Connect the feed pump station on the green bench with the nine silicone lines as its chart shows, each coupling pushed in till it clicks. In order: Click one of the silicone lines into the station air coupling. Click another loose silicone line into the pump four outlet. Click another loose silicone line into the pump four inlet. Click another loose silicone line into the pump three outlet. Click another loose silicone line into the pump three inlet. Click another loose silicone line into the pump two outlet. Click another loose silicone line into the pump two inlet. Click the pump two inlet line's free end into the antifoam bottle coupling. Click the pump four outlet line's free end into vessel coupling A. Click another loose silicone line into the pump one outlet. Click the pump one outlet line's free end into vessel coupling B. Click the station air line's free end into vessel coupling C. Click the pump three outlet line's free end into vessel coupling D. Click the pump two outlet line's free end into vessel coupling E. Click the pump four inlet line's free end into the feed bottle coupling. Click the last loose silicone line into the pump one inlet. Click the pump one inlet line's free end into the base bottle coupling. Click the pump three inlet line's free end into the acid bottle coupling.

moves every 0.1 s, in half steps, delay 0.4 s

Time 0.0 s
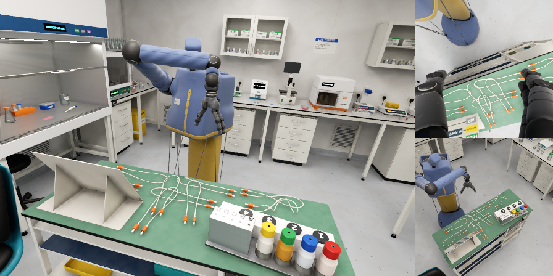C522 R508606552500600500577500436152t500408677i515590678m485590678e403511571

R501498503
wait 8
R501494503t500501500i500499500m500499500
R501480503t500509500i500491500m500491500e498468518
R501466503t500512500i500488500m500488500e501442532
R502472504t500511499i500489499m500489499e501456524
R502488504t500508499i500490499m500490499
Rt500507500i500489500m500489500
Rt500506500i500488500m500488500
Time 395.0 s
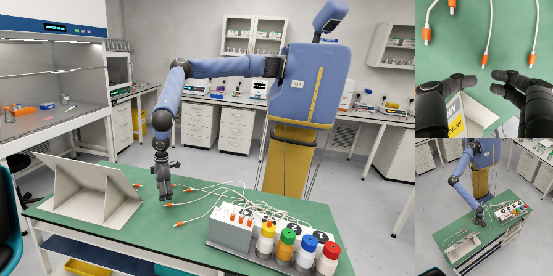C522 R457659462500600499540499409024t500476658i515523660m485523660e469528562

R503498499
hold
hold
hold
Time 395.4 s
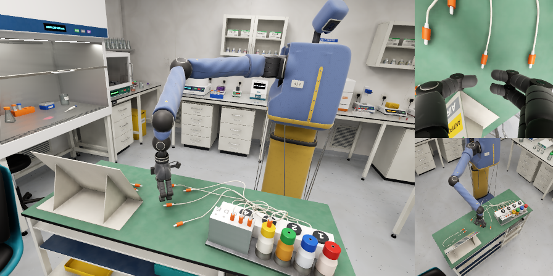C522 R457659462500600499541499409024t500476658i515523660m485523660e469528561

R520518510
R537542517
R544554521503500499500
R543552518
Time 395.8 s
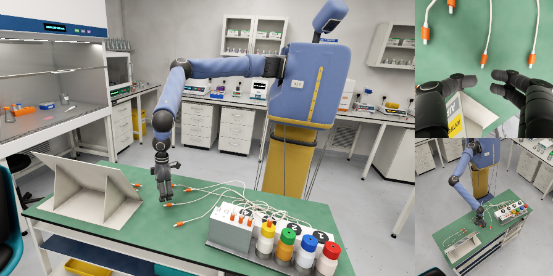C522 R457660462500600499541499409024t500476658i515523660m485523660e469528561

R528542511500502500500
R511532505e507518490
R503520502
R502514501
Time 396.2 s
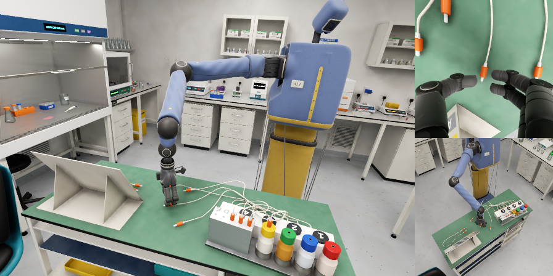C522 R462667464500600500541500409024t500476658i515523660m485523660e469532562

R502508504
hold
R503498502
hold
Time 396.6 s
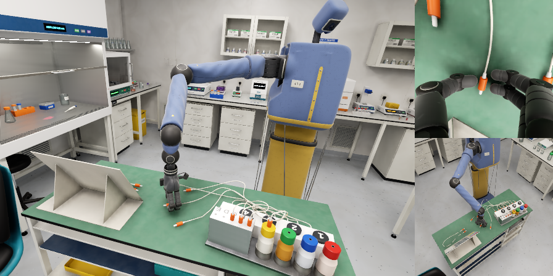C522 R466676465500600500540500408024t500476658i515523660m485523660e470535560

hold
Rt500504500i500495500m500496500
hold
Rm500496500
Rt500503500i500495500m500496500
Ri500495500m500496500
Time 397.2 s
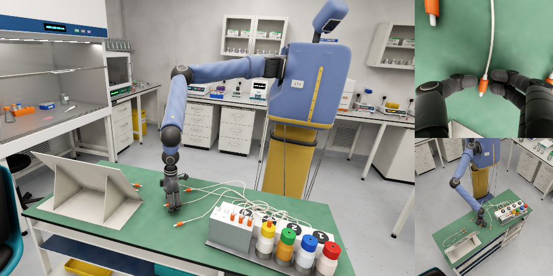C522 R466677466500600500540500408024t500476658i515523660m485523660e470536560

Rt500503501m500496501
Rt500503501i500495501m500496501
Rt500498500i500500501m500499500
Rt500505497i500495498m500495498
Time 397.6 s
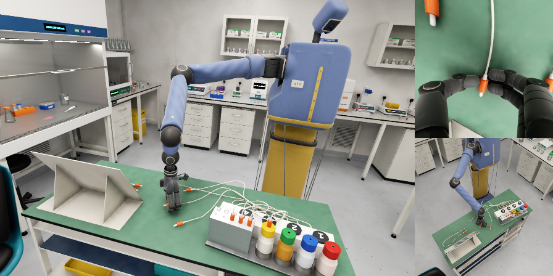C522 R466677466500600500540500408015t500480658i515518660m485519659e470536560

Rt500512493i500490494m500490495
Rt500517491i500486493m500487493
Ri500487493
hold
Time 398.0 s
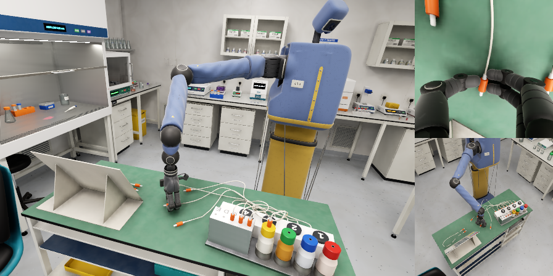C522 R466677466500600500540500408010t500482659i515514661m485516660e470536560

Rm500487494
hold
hold
hold
